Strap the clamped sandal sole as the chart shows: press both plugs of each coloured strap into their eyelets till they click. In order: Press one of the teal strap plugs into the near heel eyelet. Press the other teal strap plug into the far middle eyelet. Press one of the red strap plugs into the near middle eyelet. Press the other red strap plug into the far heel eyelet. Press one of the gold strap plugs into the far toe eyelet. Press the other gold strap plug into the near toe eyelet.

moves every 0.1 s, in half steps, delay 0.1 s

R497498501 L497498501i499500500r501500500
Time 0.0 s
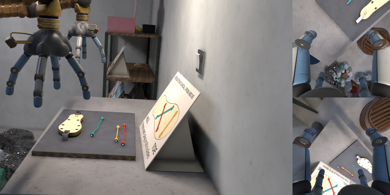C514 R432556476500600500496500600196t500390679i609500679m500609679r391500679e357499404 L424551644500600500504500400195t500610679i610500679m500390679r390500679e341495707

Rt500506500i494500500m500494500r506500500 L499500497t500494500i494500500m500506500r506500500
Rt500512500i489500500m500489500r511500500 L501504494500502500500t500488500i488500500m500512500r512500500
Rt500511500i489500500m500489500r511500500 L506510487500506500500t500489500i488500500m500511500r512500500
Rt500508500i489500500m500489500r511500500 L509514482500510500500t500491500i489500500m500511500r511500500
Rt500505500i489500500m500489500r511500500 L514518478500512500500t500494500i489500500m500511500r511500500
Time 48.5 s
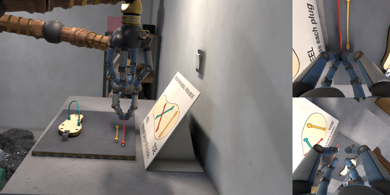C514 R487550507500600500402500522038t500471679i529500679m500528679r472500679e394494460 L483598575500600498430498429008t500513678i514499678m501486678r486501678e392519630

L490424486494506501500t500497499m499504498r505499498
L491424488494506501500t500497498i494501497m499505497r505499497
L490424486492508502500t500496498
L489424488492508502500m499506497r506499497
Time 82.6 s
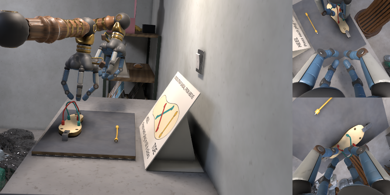C514 R435580572494599487402492484035t500473679i526500679m500527679r474500679e399513485 L457567624480590461409468473028t500524679i524500679m500476679r476500679e370520680

R477444423507520497500e489482418 L527538406519478495500
R474460413507524497500e482494407 L528544405519476495500
R471472409507526497500e475500400 L528542405520474494500
R471480407508528495500 L527542406521474492500
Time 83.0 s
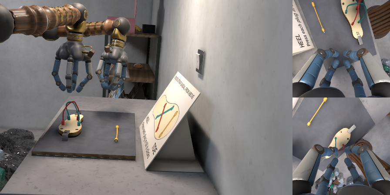C514 R430569555496600494400496500038t500472679i528500679m500529679r471500679e396509465 L464577605488595472415476453028t500524679i524500679m500476679r476500679e377521671

R471484407508528495500 L527542406520476494500
R474486413507524497500 L528544405520476494500e541498408
R481490436504518498500 L528544405521476492500e543492397
R485496463502510501500 L528544409520476494500
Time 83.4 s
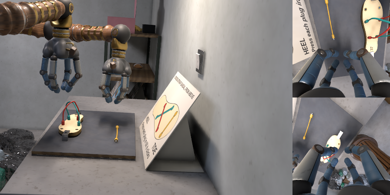C514 R425565536500600500402500519038t500471679i528500679m500529679r471500679e387510442 L471587584495599487425488435028t500524679i524500679m500476679r476500679e385520654

R491498485499504502500 L525544421518478494500
L520542437515482495500
L510532461510490495500
R498498503500500500500 L502520485505496496500
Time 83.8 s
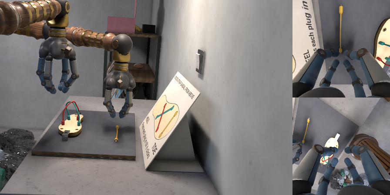C514 R423565532500600500402500522038t500471679i528500679m500529679r471500679e385510437 L477597568499600499435498424028t500524679i524500679m500476679r476500679e392521632

L498508499
hold
hold
hold
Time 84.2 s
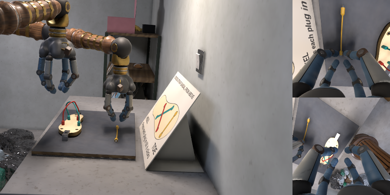C514 R423565532500600500402500522038t500471679i528500679m500529679r471500679e385510437 L477599567500600500436500423028t500524679i524500679m500476679r476500679e392522629

hold
hold
R498500503 L498498503
hold
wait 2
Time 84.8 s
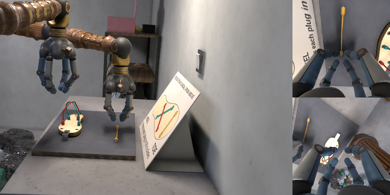C514 R423565533500600500402500522038t500471679i528500679m500529679r471500679e385510437 L477599568500600500436500423028t500524679i524500679m500476679r476500679e392522629

L496504502
L496512502
L496522502
L496528502e500514486
L496526502e502508485
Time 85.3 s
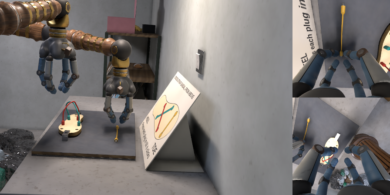C514 R423565533500600500402500522038t500471679i528500679m500529679r471500679e385510437 L477602568500600500436500423028t500524679i524500679m500476679r476500679e392524629

L497518501
L497514501
L497512501
L496512502
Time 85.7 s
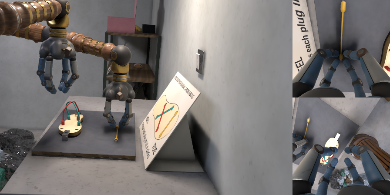C514 R423565533500600500402500522038t500471679i528500679m500529679r471500679e385511437 L477607568500600500436500423028t500524679i524500679m500476679r476500679e392526628

L496510502
hold
L497504501
Lt500497500i497500500m500503500r502500500
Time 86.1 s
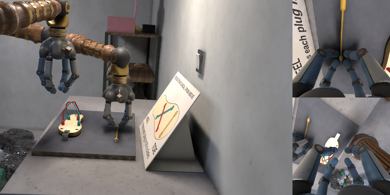C514 R423565533500600500402500522038t500471679i528500679m500529679r471500679e385511437 L477609568500600500436500423027t500523679i524500679m500477679r476500679e392526628

Lt500495500i495500500m500505500r505500500
hold
Lt500495500i495500500m500505500r505500500
Lt500495500i495500500m500505500r505500500
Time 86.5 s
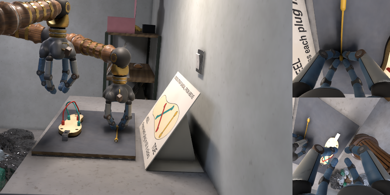C514 R423565533500600500402500522038t500471679i528500679m500529679r471500679e385511437 L477609568500600500436500423018t500519679i519500679m500481679r480500679e392527628

L497504501t500495500i495500500m500502500r502500500
Lt500500499i495500500m500499500r499500500
R499498502 Lt500497498i497500498m500505498r505500498
Lt500496497i495500496m500508496r508500496
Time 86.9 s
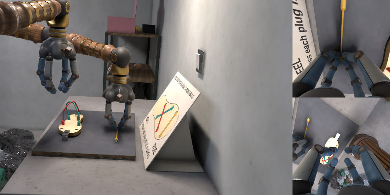C514 R423565533500600500402500522038t500471679i528500679m500529679r471500679e385511437 L477608568500600500436500423015t500516679i515500680m500482679r481500679e392526628

Lt500496498i496500497
Lm500506497r506500497
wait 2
L497502501t500495498i494500497m500507497r507500497
L497498501
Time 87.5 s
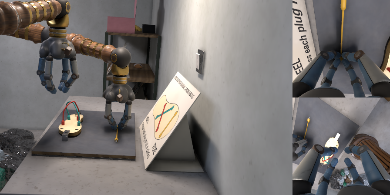C514 R423565533500600500402500522038t500471679i528500679m500529679r471500679e385511437 L477609568500600500436500423013t500516678i516500679m500483679r483500679e392526628

L496490500
L496480500498498499500
L494462499497496498500
L490448496494496499500
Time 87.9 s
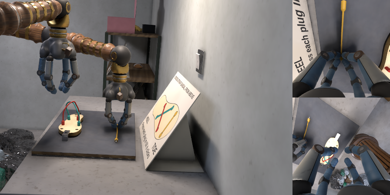C514 R424565533500600500402500522038t500471679i528500679m500529679r471500679e385511437 L477606568501600499437500423013t500515679i515500678m501483679r483501679e392526629

L485436493489494498500
L483428489486492496500e496478533
L485424491486490496500e497470531
R500498500 L485424491486490496500
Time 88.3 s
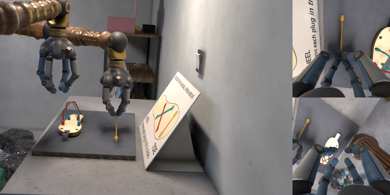C514 R424565533500600500402500522038t500471679i528500679m500529679r471500679e385510437 L474591565504600492441495420012t500515679i515500678m501484679r483501679e391521637

R512492496 L482428491486488496500
R530484490 L479432496483486497500
R554476482e505484508 L471446508475484494500
R577470475e508474514 L465458518470480491500
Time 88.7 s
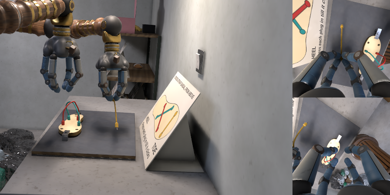C514 R429563531500600500402500522038t500472679i528500679m500529679r471500679e385510438 L471576563509598480449488415012t500515679i515500678m501484679r483501679e389517647

R587464474 L461464525469478490500
R587464477 L458470526466476491500e446546591
R582476492 L458472526466476491500
R577488517 L460474522468480492500
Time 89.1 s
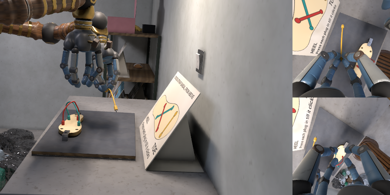C514 R448556526499600500402499522038t500471679i528500679m500529679r471500679e387504442 L463568568523589461463471412011t500515679i515499678m501484679r483501679e378525668

R571502544 L471482517475486494500
R568512565e534494597 L482488510486490496500
R562518574 L491494504494496499500t500497498
R556518570 Lt500498499i497501498m499504498r504499498
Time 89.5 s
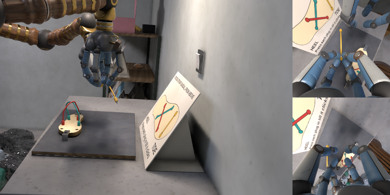C514 R465557536498600500402498522038t500471679i528500679m500529679r471500679e394502458 L458564571531581451470459414008t500514678i513499678m501486678r485501678e368534679

R538512552 Lt500499500i498500499r502499499
R522508533 L497498498500500500500i498500499m500502499
R509504512 Lt500498501i499500502m500502502r501500502
R499500502 Lt500497501
